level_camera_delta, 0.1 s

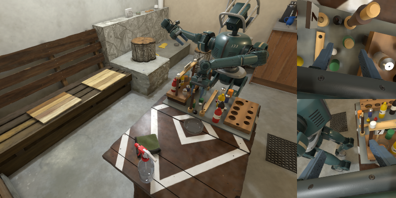R 278 444 1281, 72 57 -40, -49 0 -87, 92. L 313 663 863, -12 98 -17, -80 0 60, 54. Base. Camera 784, -2 63 78, 100 3 0

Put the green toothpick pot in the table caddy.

R500500500 L488513497500499500500 B500500500
